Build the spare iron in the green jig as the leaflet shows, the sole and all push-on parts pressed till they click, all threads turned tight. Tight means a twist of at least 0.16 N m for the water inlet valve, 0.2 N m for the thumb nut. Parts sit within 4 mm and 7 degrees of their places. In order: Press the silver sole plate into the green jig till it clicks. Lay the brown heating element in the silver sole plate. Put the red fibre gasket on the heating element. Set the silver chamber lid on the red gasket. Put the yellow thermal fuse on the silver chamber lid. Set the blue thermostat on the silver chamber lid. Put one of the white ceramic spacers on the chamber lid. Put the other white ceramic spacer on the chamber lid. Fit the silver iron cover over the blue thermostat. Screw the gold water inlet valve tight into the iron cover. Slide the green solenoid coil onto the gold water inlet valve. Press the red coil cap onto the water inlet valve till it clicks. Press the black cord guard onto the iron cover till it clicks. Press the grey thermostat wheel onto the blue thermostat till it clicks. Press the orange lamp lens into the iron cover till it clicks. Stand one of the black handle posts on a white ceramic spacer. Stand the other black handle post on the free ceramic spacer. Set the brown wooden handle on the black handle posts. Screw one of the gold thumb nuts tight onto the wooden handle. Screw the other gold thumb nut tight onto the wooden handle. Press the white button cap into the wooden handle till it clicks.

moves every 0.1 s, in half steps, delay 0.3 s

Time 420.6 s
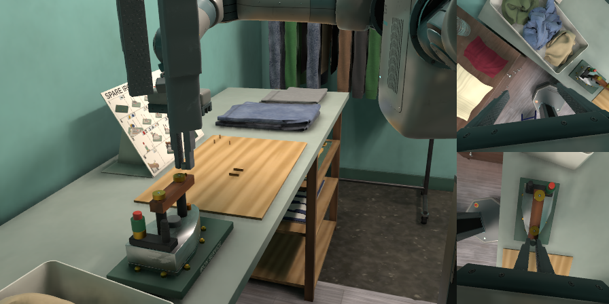C521 R472597483500600500407500537015e497512563 L484526349500600500459500591128e546492301

R501514502
R502510501
hold
hold
hold
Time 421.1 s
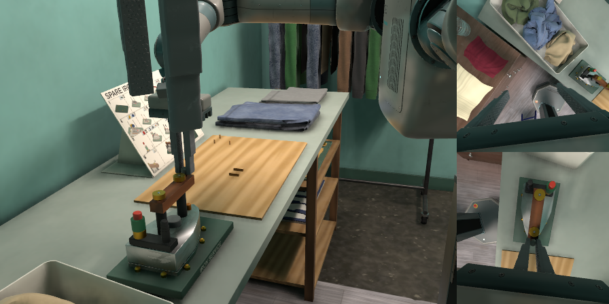C521 R472599483500600499407500537015e497513563 L484526349500600500459500591128e546492301

R503504503
R504502501
hold
R506502502
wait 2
R504502501
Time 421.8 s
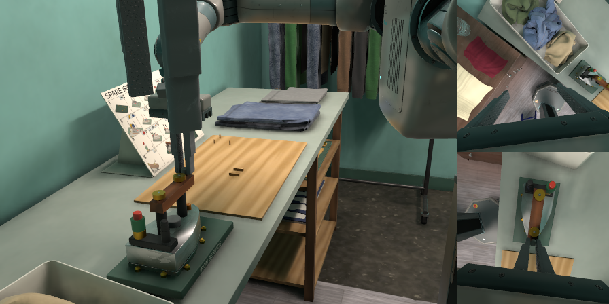C521 R472599483500600499407500537015e497513563 L484526349500600500459500591128e546492301

R501504502
hold
R501502502
hold
hold
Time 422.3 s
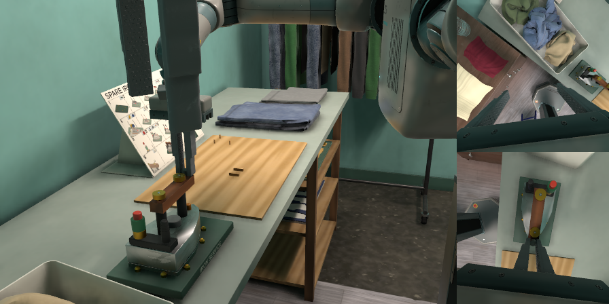C521 R472600483500600499407500537015e497514563 L484526349500600500459500591128e546492301

R502508501
R502516501
R502524501e495510488
R502530501
R502530501
R501528502
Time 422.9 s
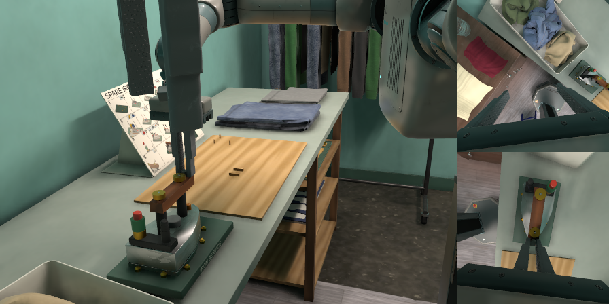C521 R472600483499600499407500537015e497514563 L484526349500600500459500591128e546492301

R501516502
R501506502
R501498502
R501492502
R502490501
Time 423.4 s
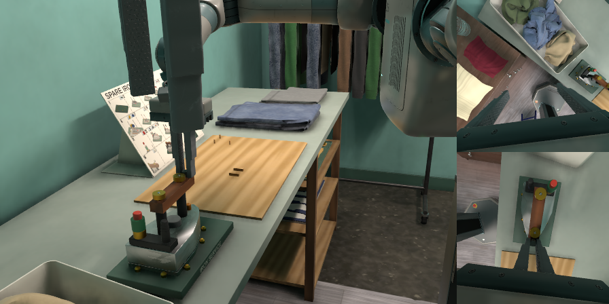C521 R472601483500600499407500537015e497514563 L484526349500600500459500591128e545492301

hold
hold
R504498501
hold
hold
hold
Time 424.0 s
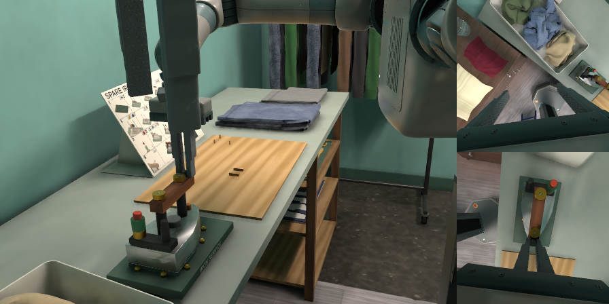C521 R472601483500600499407500537015e497513563 L484526349500600500459500591128e546492301

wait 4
R501498502500500500513
hold
hold
hold
R502496501
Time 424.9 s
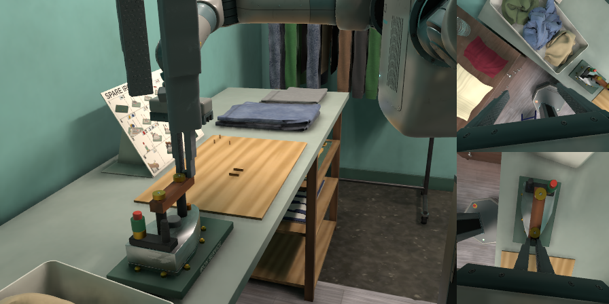C521 R472601483500600499407500537028e497513563 L484526349500600500459500591128e546492301

R504480501
R504456501
R503428503
R501410502
R501406502
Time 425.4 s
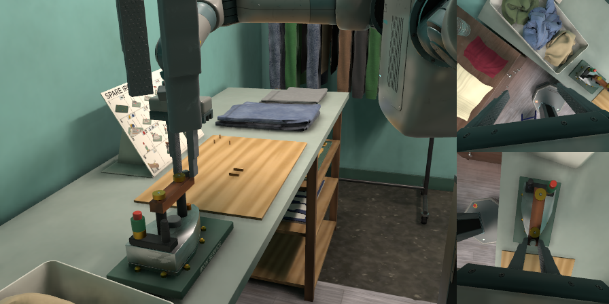C521 R473598483500600499407500537028e497512563 L484526349500600500459500591128e546492301

R502410501500500500532
R504430501
R503450503
R503472503
hold
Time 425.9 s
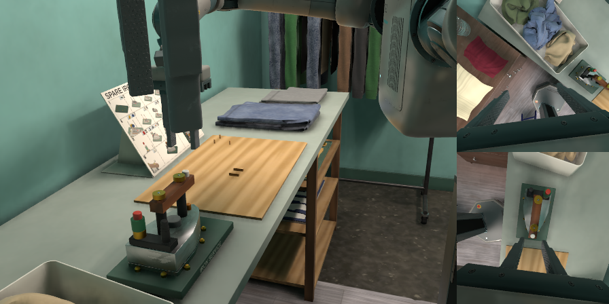C521 R472581483499600499407500537060e499502564 L484526349500600500459500591128e546492301

hold
hold
hold
hold
hold
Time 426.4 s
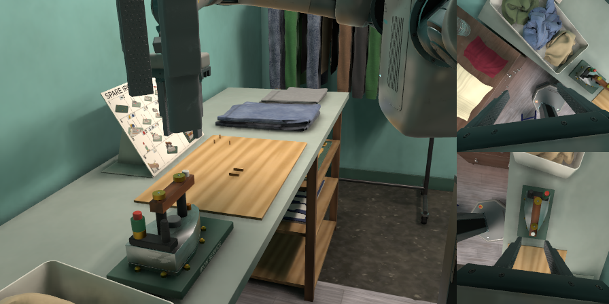C521 R473577483500600499407500537060e499500564 L484526349500600500459500591128e546492301

hold
hold
hold
hold
hold
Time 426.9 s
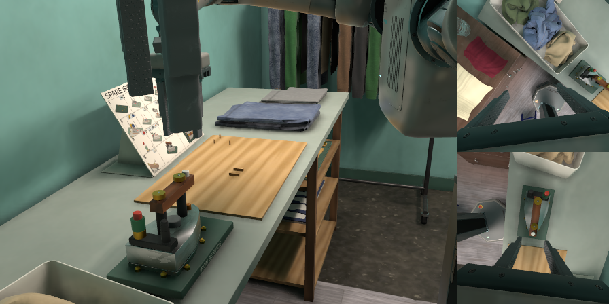C521 R473577483500600499407500537060e499500564 L484526349500600500459500591128e546492301

done
